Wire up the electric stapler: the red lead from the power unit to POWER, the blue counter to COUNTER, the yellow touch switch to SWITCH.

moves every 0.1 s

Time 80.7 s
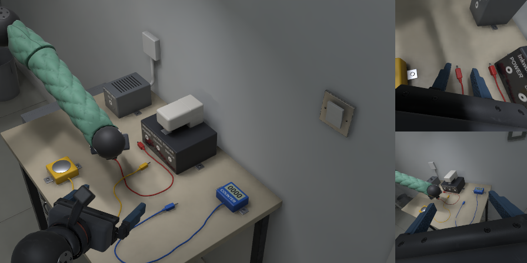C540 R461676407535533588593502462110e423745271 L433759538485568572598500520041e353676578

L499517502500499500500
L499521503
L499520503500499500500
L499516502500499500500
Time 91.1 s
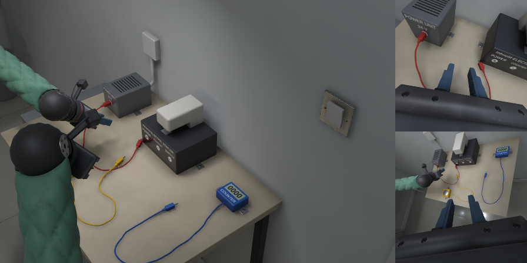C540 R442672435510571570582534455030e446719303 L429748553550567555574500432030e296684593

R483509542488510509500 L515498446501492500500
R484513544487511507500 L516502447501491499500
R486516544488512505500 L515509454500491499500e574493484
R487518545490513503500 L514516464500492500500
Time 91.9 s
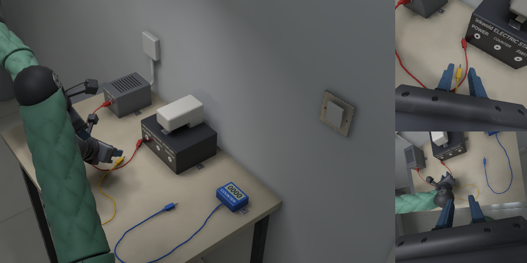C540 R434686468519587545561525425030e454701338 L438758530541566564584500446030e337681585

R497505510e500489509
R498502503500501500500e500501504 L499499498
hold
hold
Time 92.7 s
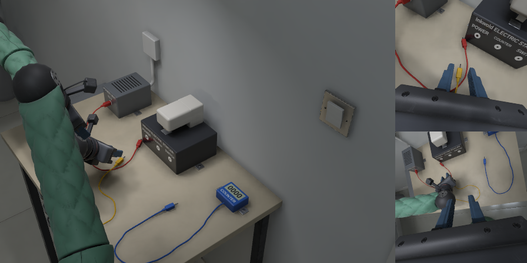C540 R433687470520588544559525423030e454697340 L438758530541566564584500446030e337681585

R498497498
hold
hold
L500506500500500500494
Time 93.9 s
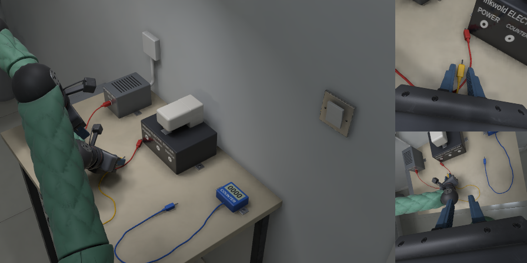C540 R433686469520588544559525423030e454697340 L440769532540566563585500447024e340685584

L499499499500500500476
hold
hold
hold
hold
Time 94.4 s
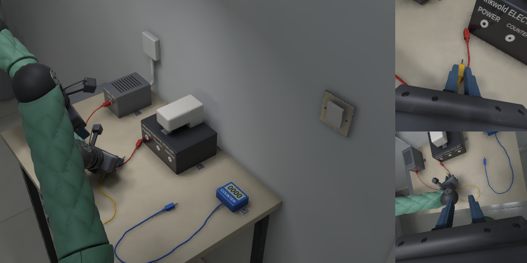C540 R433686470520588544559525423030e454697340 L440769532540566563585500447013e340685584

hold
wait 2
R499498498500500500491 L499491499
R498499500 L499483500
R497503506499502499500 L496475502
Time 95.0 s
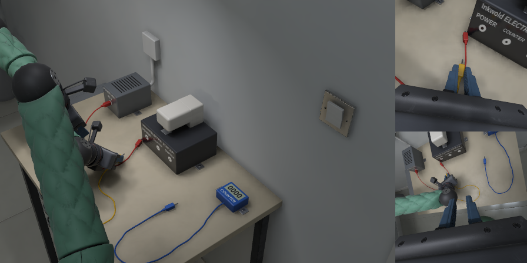C540 R433687470520588544559525423021e454697340 L439765532540566563585500447013e338684585

R496509514498504498500 L492471506500502499500e483492505
R495515523497505496500 L484469514500505499500e467491509
R494520530497507495500 L476469523500508500500
R493524534497508493500 L470472528500509500500
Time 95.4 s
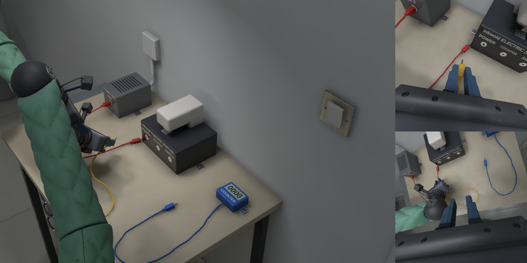C540 R431694481529588538554518417021e454695350 L432753539545566560580499440013e323681589

R493528537497508492500 L467475530501510500500
R493530539498507490500 L465480533501510500500
R494531539499506488500 L464487534500510500500
R493533538500505486500 L465492533500510500500
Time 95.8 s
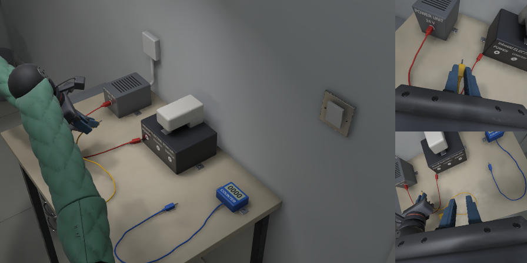C540 R429707497545584531547508412021e452694366 L418747553553566553571500429013e290686593

R493534537500503485500 L467495531500510499500
R494535535501501485500 L472498525500508499500
R497536534503498485500 L477500520500506500500e452517490
R500539533504494485500 L483500514500505500500e467514492
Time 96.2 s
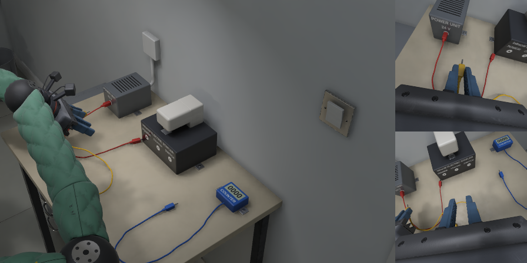C540 R427723512561572533548499412021e448696380 L407747564559566547563499422013e263693589

R504540532505490486500 L488500510500504500500
R506537529504486489500 L493499505
R509536526504483491500
R512531521503482493500
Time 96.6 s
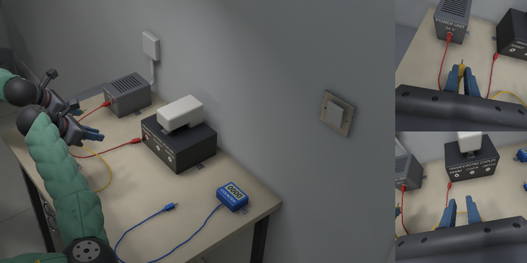C540 R430739525564560548564495423021e447701383 L405747566560566545560499420013e256695587

R514528518502481495500
R515524516502481497500e503511487
R515521514502480498500e503508487
R517521513500480498500
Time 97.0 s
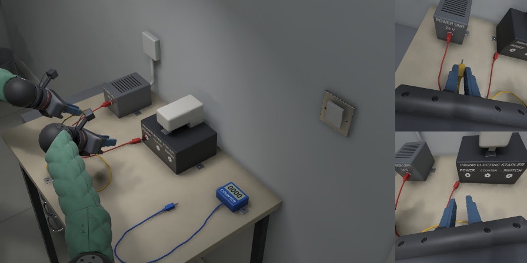C540 R436748531553557563579493440021e448705378 L405747566560566545561499420013e256695587

R517520513499480500500
R517520513497481502500
R519518513496482504500e501487502
R519511513497485505500e500483506
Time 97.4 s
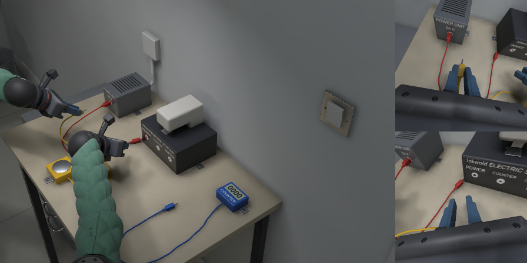C540 R444758538532561573593493465021e449703375 L405747566560566545561499420013e256695587

R520503513499487506500e499482509
R516500510500490506500e498486511
R512498507500493504500e498487510
R505499503500496502500e498493509 Le504499501
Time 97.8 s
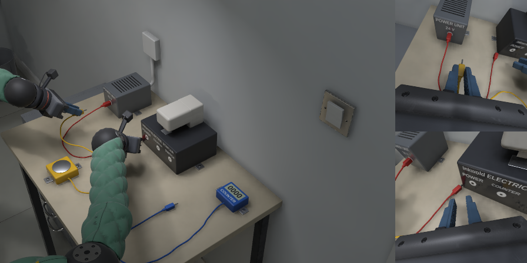C540 R450759542519563575597499477021e449697377 L405747566560566545561499420013e256696587

hold
hold
hold
hold
hold
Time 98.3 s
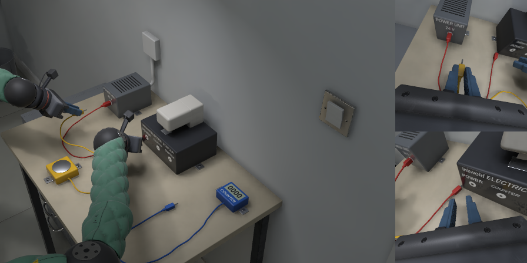C540 R451759542517563575598499478021e449696377 L405747566560566545561499420013e256695587

R500498499
hold
hold
R499498499
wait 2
R499499501500503500514
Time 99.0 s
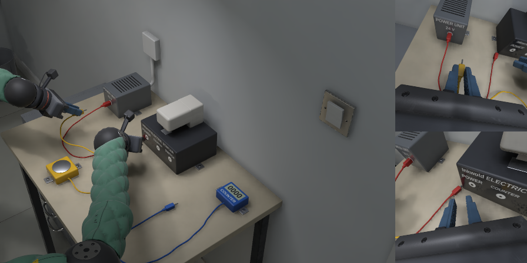C540 R451759542518563575597499478021e449695377 L405747566560566545561499420013e256695587

R499499504500507500500
R499500507500510501500
R499500509500513501500
R499501511500516500500
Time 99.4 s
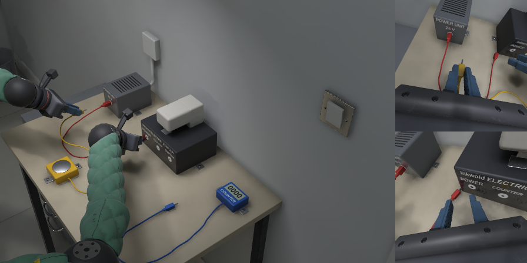C540 R451760546528564572593501463035e447700381 L405747566560566545561499420013e256695587

R498501512500518500500e487517531
R499501512500519500500e486512532
R499501512500520500500
R500502510500520499500
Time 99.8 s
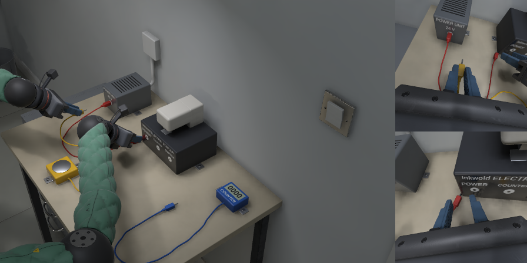C540 R451761551546564561580501440035e443705392 L405747566560566545561499420013e256696587

R499503509500519500500
R499504507500517500500
R500505505500515500500
R500510506
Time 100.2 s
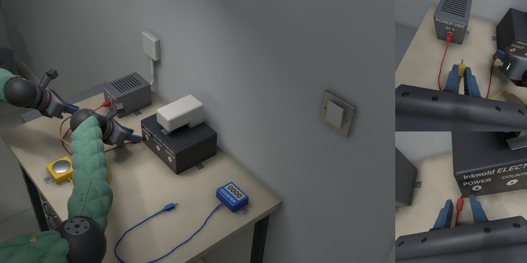C540 R451764555559564549564501423035e437709402 L405747566560566545561499420013e256696587

R499515507500504500500
R499515504
R498510502
R500503500
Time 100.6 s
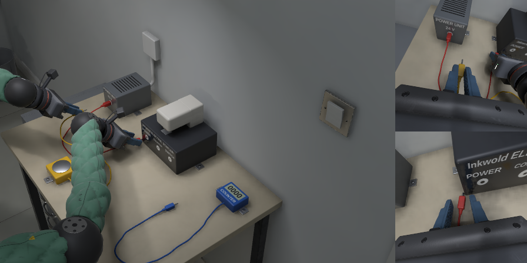C540 R451769557559564548562501422035e434713406 L405747566560566545561499420013e256696587

R500500499
hold
R499498499500499500465
R499498499
hold
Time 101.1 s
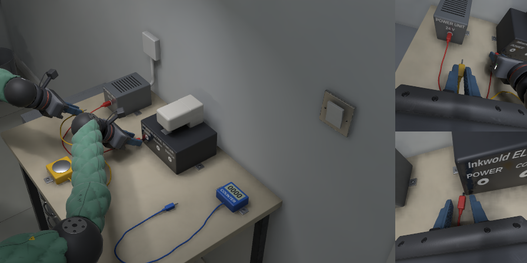C540 R451770557559564548563501422035e434713406 L405747566560566545561499420013e256696587

hold
hold
hold
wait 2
R496495496e498498504
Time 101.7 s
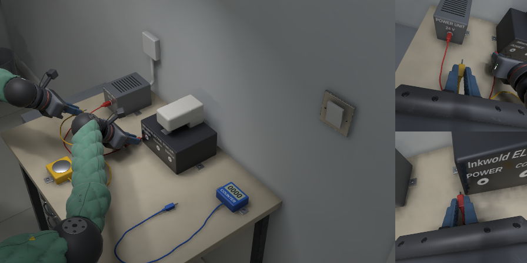C540 R451770557559564549563501422013e434713406 L405747566560566545561499420013e256696587

R493492493
R490487489
R489485487
R495483484500501500500
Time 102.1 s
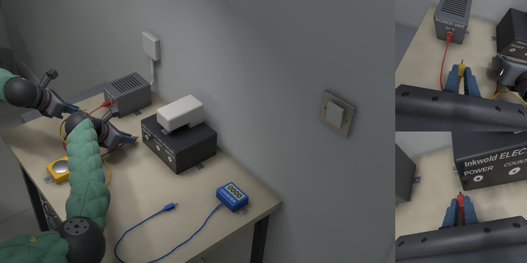C540 R447765553559564549563501422013e437710403 L405747566560566545561499420013e256696587

R503483482
R510486482500502500500
R511490485
R512493489
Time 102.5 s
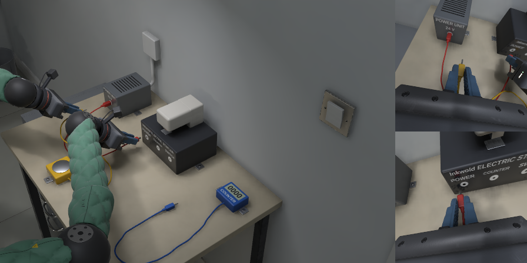C540 R451761546560564547561501421013e440708397 L405747566560566545561499420013e256696587

R509496493
R505498496
hold
R500498499
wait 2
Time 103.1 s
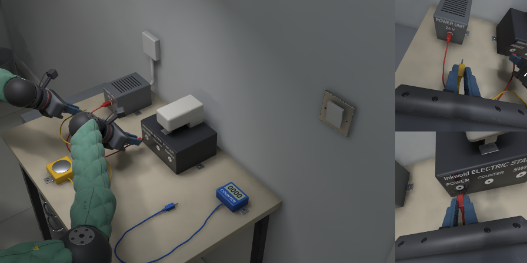C540 R454760545560564547561501421013e441707395 L405747566560566545561499420013e256696587

hold
R500498499
R502498500
R504498501
R504498502
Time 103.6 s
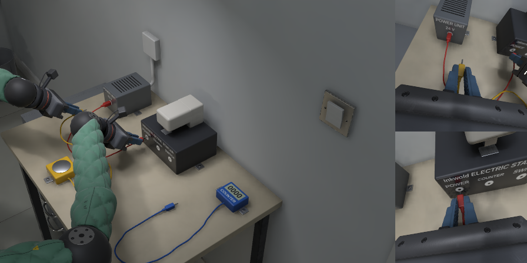C540 R455760546560564547561501421013e441707395 L405747566560566545561499420013e256696587

R504498502
R504498502
R503498502
R504498502
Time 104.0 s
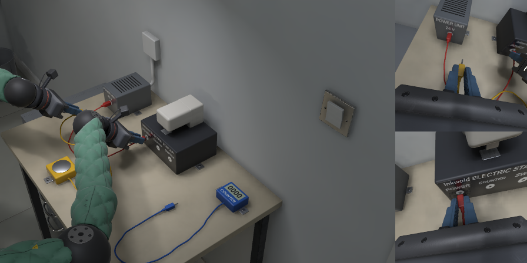C540 R456760547560565547561501421013e441707396 L405747566560566545561499420013e256696587

R505498503
R505498503501500499500
R506498504e495501510
R507498504e496500508
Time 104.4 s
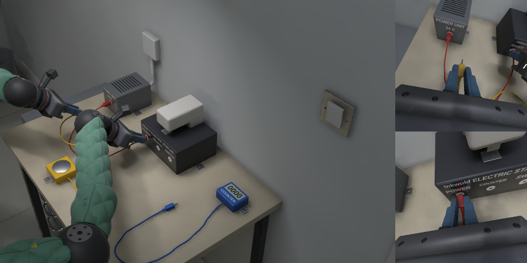C540 R457760548560565547561501421013e440707397 L405747566560566545561499420013e256695587

R507498504
R499498499500500500500
R499498499500500499500
R499498499501500499500
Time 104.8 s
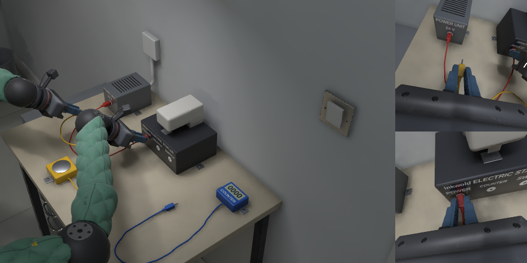C540 R458760548560565547561500421013e440706397 L405747566560566545561499420013e256696587

L499497498
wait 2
R499498498
R498498498
hold
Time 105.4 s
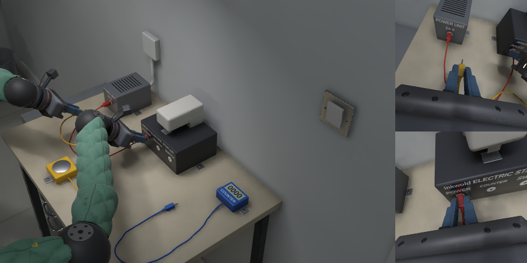C540 R458760548560564548561501421013e440707397 L405747566560566545561499420013e256696587

hold
hold
R498498498500500499517
L499498499
R498498498500500500500
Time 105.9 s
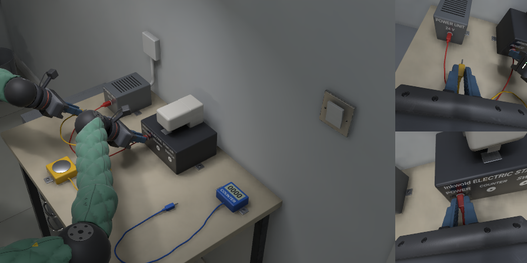C540 R458760548561564548561500421014e440707397 L405747566560566545561499420013e256696587

hold
R499498498
hold
R498495498
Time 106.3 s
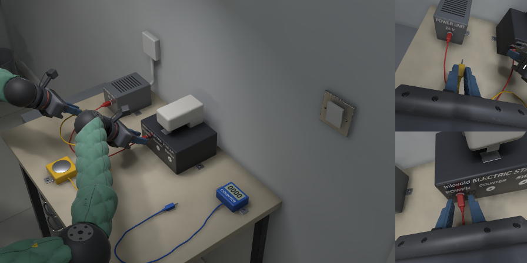C540 R457760548560564548561501421030e440707397 L405747566560566545561499420013e256696587

R495488496
R493480490
R493474483
R499475472500501500500
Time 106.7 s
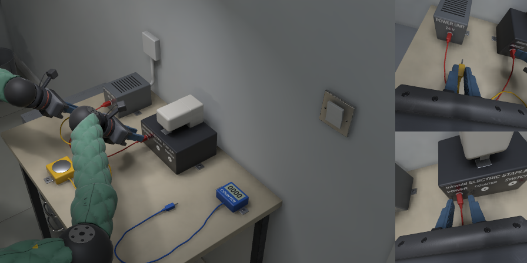C540 R455752543560564548561501421030e442703394 L405747566560566545561499420013e256696587

R508483459500502500500e513491471
R516492449500503500500
R520495446499503501500
R520496446499502501500
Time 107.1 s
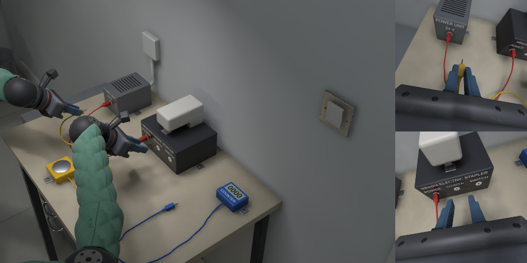C540 R461749523562565545559500419030e449700377 L405747566560566545561499420013e256695587

R520495446499502500500e512497454
R519496446500503500500e510497454
R520496446e508497454
R521498446499503501500e506499455
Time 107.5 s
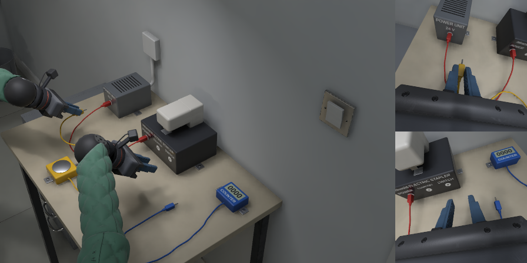C540 R469748501563565543556500417030e453698356 L405747566560566545561499420013e255695587

R522502446499503501500e504501456
R520509455499503500500e502505463
R519517464499503500500e500512472
R514520478e499514486
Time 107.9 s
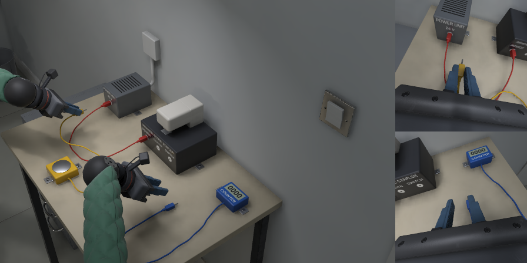C540 R477753484564566540553500415030e454700339 L405747566560566545561499420013e255696587

R509520490e499512496
R505515497500501500500
hold
R500500499
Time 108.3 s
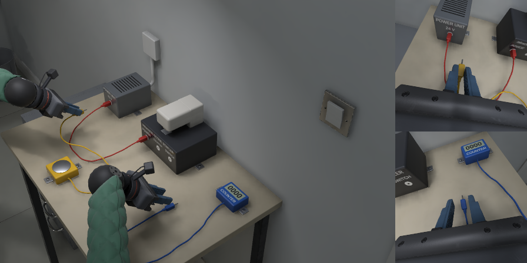C540 R480759483565566539552500414030e454703337 L405747566560566545561499420013e255696587

hold
hold
R500507500
R502515501500499500500
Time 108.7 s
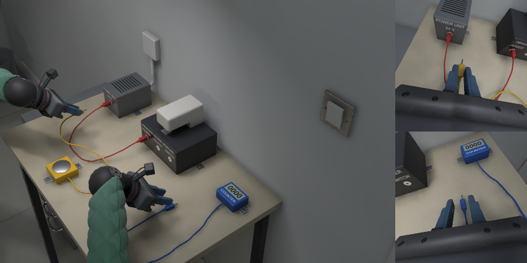C540 R480761483565566539552500414030e454703337 L405747566560566545561499420013e255696587

R503522501
R503520501500498500500
R502518501e498512506
R502511500e499506505
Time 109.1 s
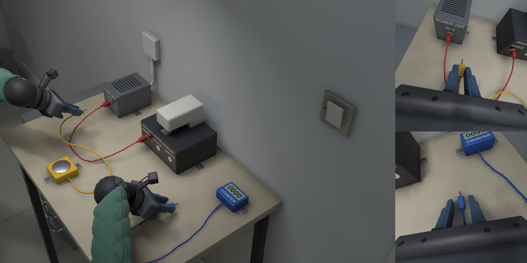C540 R481769484564566540554500416030e453709338 L405747566560566545561499420013e255695587

hold
R499501499
hold
R499499499501500500470
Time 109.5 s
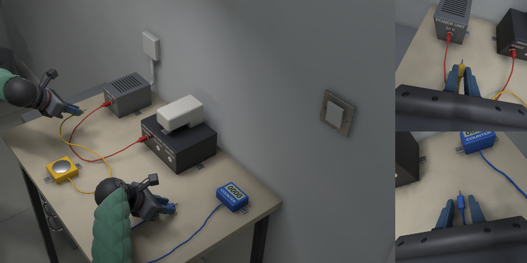C540 R481770484564566540554500416030e453709338 L405747566560566545561499420013e255695587

hold
R499498499
hold
hold
hold
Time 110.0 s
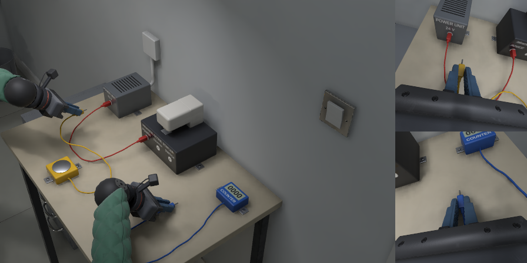C540 R481770484564566541554500416013e453709338 L405747566560566545561499420013e255695587

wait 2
R499492499
R499485500
R497477504
R493474511500499500500
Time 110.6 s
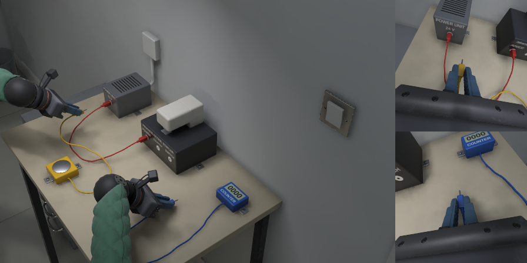C540 R481767484564566541554500416013e453707338 L405747566560566545561499420013e255695587

R487476523e501487526
R481484534500498500500
R477489542500497500500
R475492546500497500500e495501548
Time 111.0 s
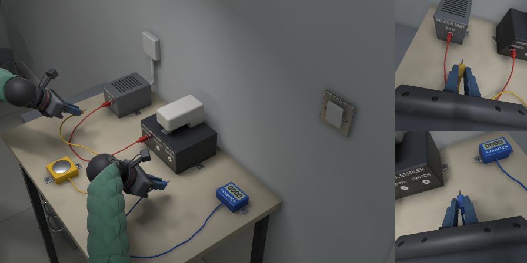C540 R475759498562566542556500417013e453704350 L405747566560566545561499420013e255695587

R475495546500497500500e493502549
R475497547500497500500e491503550
R476500543e489507547
R478501540501498500500e488509545
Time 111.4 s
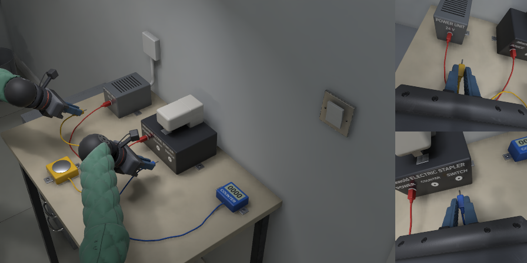C540 R466758515561566544559500419013e450704369 L405747566560566545561499420013e256695587

R485502535501498499500e489507537
R492503529501498499500
R500502520
R504502512
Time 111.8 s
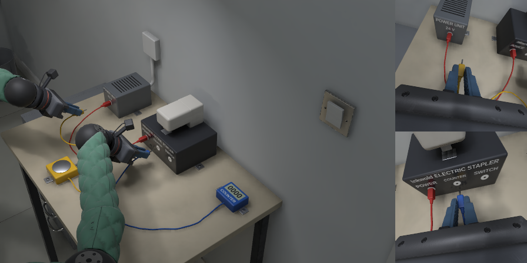C540 R461760529560566546561500421013e447706380 L405747566560566545561499420013e256696587

hold
R501499501
hold
hold
